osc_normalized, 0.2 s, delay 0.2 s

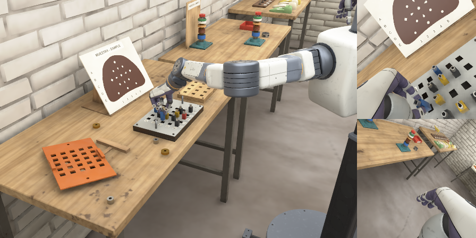R 398 -340 328, 0 0 -100, 88 -48 0, 96, tips 15 -12 123, 21 106 124, 4 106 125, -13 107 122, -28 104 102. L 381 603 75, 0 0 -100, -80 -60 0, 2, tips 15 -34 124, 16 -58 125, 7 -45 63, -10 -43 56, -22 -42 51. Base. Camera -732 1107 726, 77 -40 -49, -46 -89 0

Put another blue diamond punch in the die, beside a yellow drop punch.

[0.000, 0.000, 0.000, 0.000, 0.000, 0.000, -1.00, 0.000, 0.000, 0.000, 0.000, 0.000, 0.000, 0.000, 0.000, 0.000, 0.000, 0.000, 0.000, 0.000, 0.000, 0.000, 0.001, 0.001, -0.027, 0.030, -0.032, 0.014, 1.00, 0.000, 0.000, 0.000, 0.000, 0.000, 0.000, 0.000, 0.000, 0.000, 0.000, 0.000, 0.000, 0.000, 0.000, 0.000, 0.000, 0.000, 0.000]
